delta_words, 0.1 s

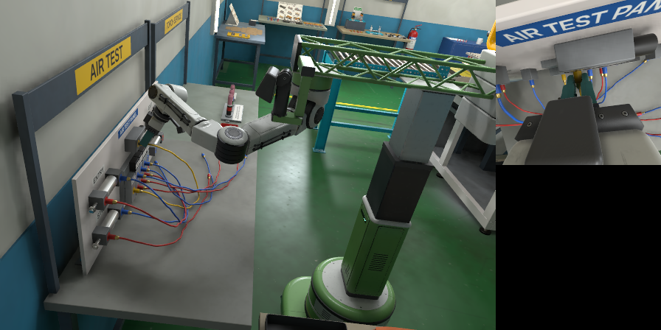R -310 673 1306, -47 88 2, 4 0 100, 14. Base. Camera 953, 6 49 87, 99 -12 0

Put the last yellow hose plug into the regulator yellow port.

R left 16 tipleft 2 close 14
